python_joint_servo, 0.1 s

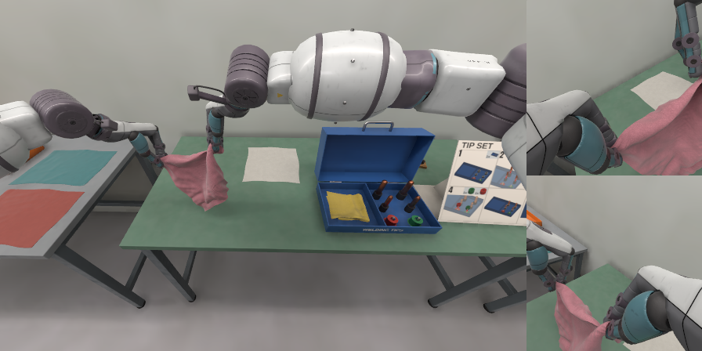R joints 119 28 -93 110 -115 61 -106, 679 139 308, -8 23 -97, 93 36 1, 0, tips 22 52 154, 33 66 156, 6 62 154. L joints 101 75 -81 112 79 -50 32, 692 330 237, -4 -22 -97, -98 21 -1, 0, tips 20 -49 154, 26 -66 156, 6 -60 154. Torso joints 479. Base. Head 0 44. Camera 198 0 646, 72 0 -69, 0 -100 0
right.servo_j([2.077, 0.486, -1.620, 1.918, -2.009, 1.062, -1.852])
right.gripper.move(0.000)
right.move_thumb(0.022, 0.052, 0.154)
right.move_index(0.033, 0.066, 0.156)
right.move_middle(0.006, 0.062, 0.154)
left.servo_j([1.766, 1.301, -1.411, 1.956, 1.385, -0.878, 0.560])
left.gripper.move(0.000)
left.move_thumb(0.020, -0.049, 0.154)
left.move_index(0.026, -0.066, 0.156)
left.move_middle(0.006, -0.060, 0.154)
torso.move(0.479)
base.move(0.000, 0.000, 0.000)
head.move(0.000, 0.767)

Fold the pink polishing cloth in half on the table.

right.servo_j([2.074, 0.473, -1.626, 1.928, -2.062, 1.113, -1.742])
right.move_thumb(0.024, 0.080, 0.144)
right.move_index(0.029, 0.046, 0.148)
right.move_middle(0.007, 0.055, 0.150)
left.servo_j([1.798, 1.299, -1.399, 1.992, 1.287, -0.965, 0.643])
left.move_thumb(0.024, -0.077, 0.143)
left.move_index(0.029, -0.044, 0.147)
left.move_middle(0.007, -0.054, 0.151)
